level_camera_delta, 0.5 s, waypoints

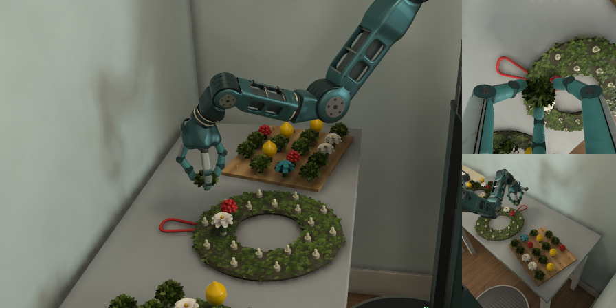R -110 710 1284, 1 100 1, 95 0 -32, 49, tips 0 -32 152, 29 17 152, -29 17 152. Base. Camera 1695, -3 45 89, 100 7 0

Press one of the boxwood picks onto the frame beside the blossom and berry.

R491500467499495500485t500525489i468482483m532482483 B500500500
